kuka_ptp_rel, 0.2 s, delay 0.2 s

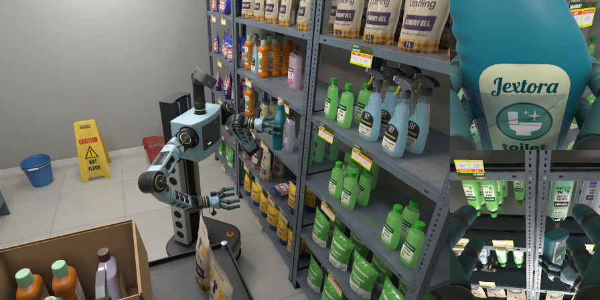R joints 43 82 -117 127 -110 -56 59, 330 -174 812, 77 64 0, -64 77 0, 89, tips 18 -53 131, 19 52 131, -19 53 131, -19 -53 131. L joints 34 6 -48 139 137 97 -57, 472 91 1128, 99 15 0, 15 -99 0, 98, tips 19 57 132, 19 -57 133, -19 -57 133, -19 56 133. Torso joints 612. Camera 918 -1348 1772, -42 78 -46, 89 46 -4

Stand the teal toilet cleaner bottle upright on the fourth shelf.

R: PTP_REL {A1 0.01, A2 -0.03, A3 0.01, A4 0.01, A5 0.06, A6 0.04, A7 -0.05}
L: PTP_REL {A1 7.28, A2 -5.47, A3 3.88, A4 -3.34, A5 -6.16, A6 3.64, A7 -8.04}
L: GRIP(83.0)
